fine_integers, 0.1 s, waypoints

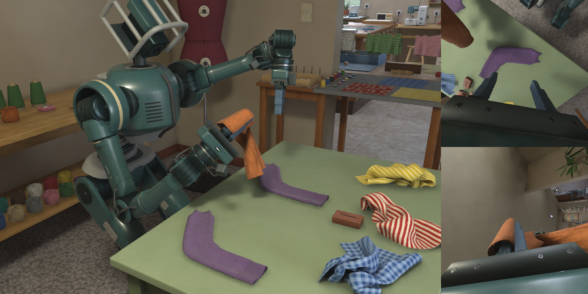R 522 -149 1049, 52 59 62, 35 51 -78, 4. L 500 93 1008, 7 -20 -98, -33 92 -21, 70. Base. Camera 1035 -1054 1362, -51 78 -35, 84 54 -2
52155,-14897,104927,-8475,3567,-5976,398,50021,9282,100849,-5325,30478,-3226,6971,0,0,0

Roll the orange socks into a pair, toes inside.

52142,-14892,104905,-8496,3588,-5987,28,49976,9281,100860,-5326,30477,-3225,6971,-10,-13,0
